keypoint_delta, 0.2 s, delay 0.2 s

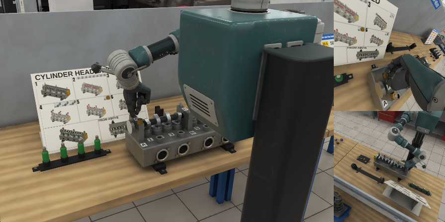R -103 464 1003, -1 100 0, 34 1 94, 8, tips 14 35 124, 24 61 125, 6 56 125, -10 40 62, -21 39 56. Base. Camera 640, 1 42 91, 100 -3 0

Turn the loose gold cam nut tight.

R495500501493499519511499479t504513496i499495499m500495498r500500496l500500498 B500500500
